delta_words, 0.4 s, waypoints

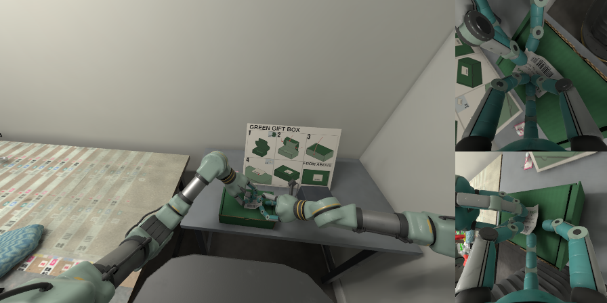R 138 586 346, -59 65 48, 52 76 -39, 25, tips 0 -23 147, 26 15 146, -8 5 146. L 95 596 386, 58 81 -4, -37 22 -90, 3, tips 0 8 145, 10 -6 147, -7 -5 146. Base. Head 6 41. Camera 681, 0 66 75, 100 0 0

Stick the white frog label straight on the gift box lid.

R right 1 tipaway 0 close 1t500500500i500500500m501499499 L down 5 tipaway 0 open 5t500505503i500501499m497500502 B500500500
